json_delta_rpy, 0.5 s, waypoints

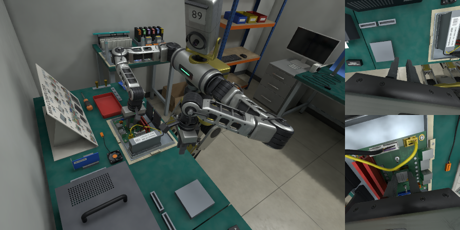R 388 -31 45, 9 -10 -99, 100 0 9, 28. L 340 330 219, 0 0 -100, -34 -94 0, 21. Base. Camera 677 675 777, -47 -60 -64, -84 52 13

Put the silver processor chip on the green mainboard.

{"right": {"position": {"x": -1.5, "y": 2.2, "z": -4.1}, "rotation": {"roll": 0.1, "pitch": 0.0, "yaw": 0.0}, "grip": 0.21}, "left": {"position": {"x": 0.2, "y": -0.3, "z": -0.3}, "rotation": {"roll": 0.0, "pitch": 0.1, "yaw": -0.4}}, "base": {"forward": 0.0, "left": 0.1, "turn_left": 0.0}}
